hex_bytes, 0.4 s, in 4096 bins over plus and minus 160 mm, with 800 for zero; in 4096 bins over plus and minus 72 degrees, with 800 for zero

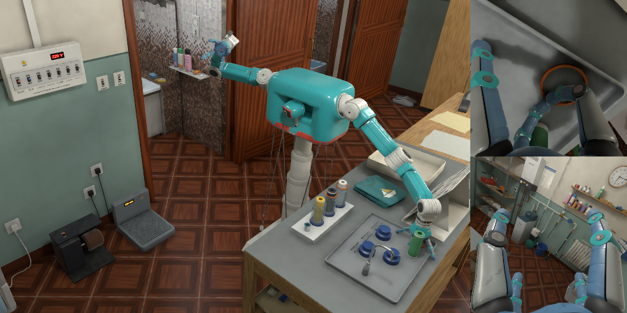R -83 549 1844, -32 7 -94, -89 33 33, 126, tips 0 -73 123, 72 0 123, 0 72 123, -72 0 123. L 794 1172 1212, 0 100 1, 86 0 52, 0, tips 0 5 111, 91 0 113, 0 -6 111, -90 0 114. Base. Camera 1996, 1 52 85, 100 -2 0

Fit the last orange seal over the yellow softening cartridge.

8008008008008008000008008008008008008008008008008008008007FC800718800800800FFF8008008007E5800816800800800856800831800800800
